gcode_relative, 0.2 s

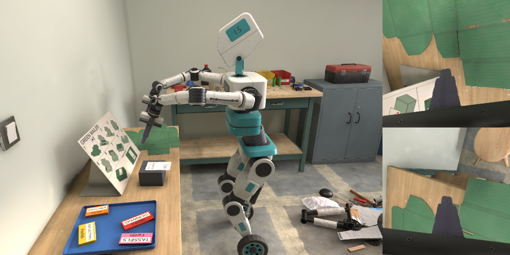R 691 -247 68, 40 4 -91, -91 -9 -41, 0. L 650 146 69, 40 4 -92, -91 -9 -40, 0. Base. Camera 399 1593 698, -2 -93 -36, -100 3 -3

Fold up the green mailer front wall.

T1 G91 G1 X-0.1 Y0.3 Z-1.2
T2 G91 G1 X1.7 Y-0.5 Z-2.0
